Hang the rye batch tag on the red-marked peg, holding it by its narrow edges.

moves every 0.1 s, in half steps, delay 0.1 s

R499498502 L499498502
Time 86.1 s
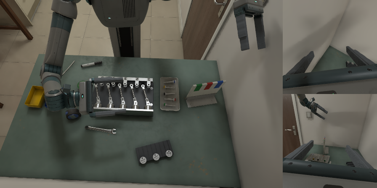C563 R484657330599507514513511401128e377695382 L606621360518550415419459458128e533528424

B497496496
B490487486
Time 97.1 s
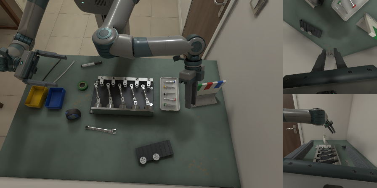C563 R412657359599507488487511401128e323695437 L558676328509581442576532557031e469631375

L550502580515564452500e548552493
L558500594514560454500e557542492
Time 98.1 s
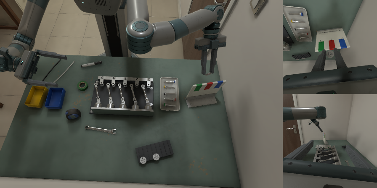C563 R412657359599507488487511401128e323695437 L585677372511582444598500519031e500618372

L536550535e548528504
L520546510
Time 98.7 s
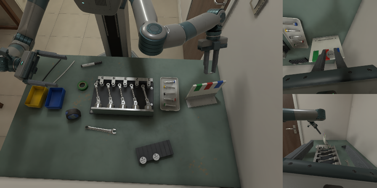C563 R412657359599507488487511401128e323695436 L591687377511583445598499519031e511621373

hold
L499498502
hold
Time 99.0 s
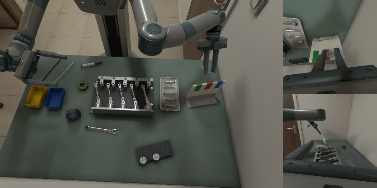C563 R412657359599507488487511401128e323695436 L591687377511583445598499520031e511621373

L497504501
L494514500
L489526496
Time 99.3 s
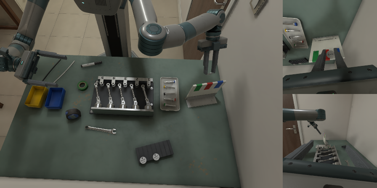C563 R412657359599507488487511401128e323695436 L590688377511583445598499520031e510622373

L486538492
L482546491
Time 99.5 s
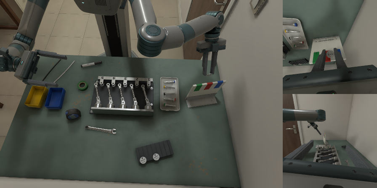C563 R412657359599507488487511401128e323695436 L589691376511583445598499519031e509624373

L480550490
L483546489
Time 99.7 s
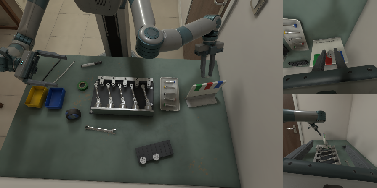C563 R412657359599507488487511401128e323695436 L588695375511583445598499520031e508627372

L485536488
L492526486
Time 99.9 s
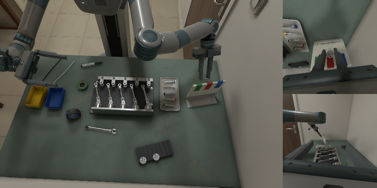C563 R412657359599507488487511401128e323695436 L587699374511583445598499519031e506629372

L497514486
L498506489
